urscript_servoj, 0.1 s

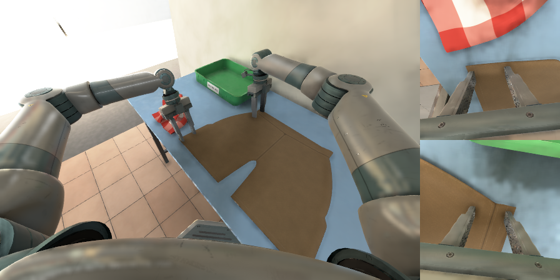R joints 86 16 -92 50 86 -100 -10, 741 -205 17, -18 -19 -97, 71 -70 1, 58. L joints 79 41 -85 98 106 -84 101, 547 151 18, -30 -30 -91, 71 -70 0, 58. Torso joints 615. Base. Head 5 52. Camera 130 7 533, 61 5 -79, 9 -100 0
servoj([1.4999, 0.2708, -1.6072, 0.8806, 1.4982, -1.7409, -0.1831]) # right
rq_move(139) # right
servoj([1.3752, 0.7082, -1.4821, 1.7113, 1.8459, -1.4609, 1.7612]) # left
rq_move(139) # left
set_torso([0.615])
set_base([0.000, 0.000, 0.0000])
set_head([0.0885, 0.9092])

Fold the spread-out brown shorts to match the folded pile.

servoj([1.4971, 0.2707, -1.6062, 0.8778, 1.5017, -1.7377, -0.1867]) # right
servoj([1.3745, 0.7068, -1.4845, 1.7077, 1.8456, -1.4590, 1.7584]) # left
set_base([0.000, 0.000, 0.0006])
